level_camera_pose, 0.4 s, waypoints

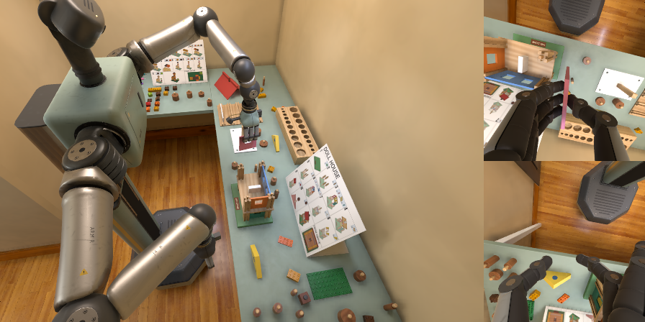R -108 846 258, -1 100 0, -41 -1 91, 37, tips 0 -29 145, 23 102 129, 0 26 147, -23 101 131. L 43 719 720, 2 100 -6, -31 6 95, 0, tips 0 11 144, 23 -7 146, 0 -7 147, -23 -7 146. Base. Camera 1035, 2 78 63, 100 -2 0
R473711315499600500459499591037t500500500i500500500m500500500r500500500 L511680430502600494469506595000t500500500i500500500m500500500r500500500 B500500500

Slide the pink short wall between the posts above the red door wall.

R473711315499600500459500591037r500502497 L514677413502600493483507598000t500477487i500513494m500515493r500515493
